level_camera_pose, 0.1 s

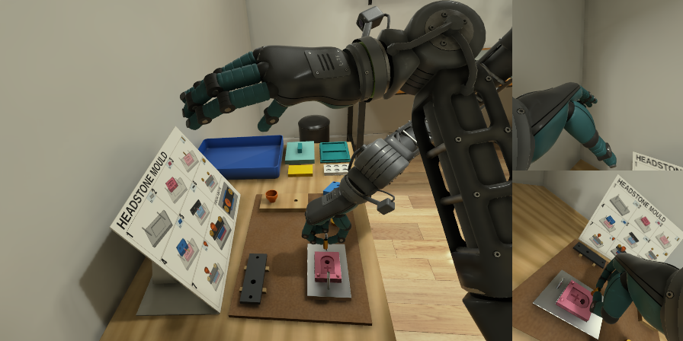R 86 529 505, 0 100 0, -99 0 14, 0, tips 18 34 106, 19 56 108, 6 44 66, -10 42 58. L -45 139 350, -78 57 26, 61 57 56, 96, tips 15 12 123, 21 -106 124, 4 -106 125, -13 -107 122. Camera 1435, -7 53 84, 99 13 0
R522632376500600500401500514000t500500500i500500500m500500500r500500500 L489535338422557526561557556096t500500500i500500500m500500500r500500500

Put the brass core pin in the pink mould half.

R522638376500600500401500514000t500502499i501497498m500500501r500499501
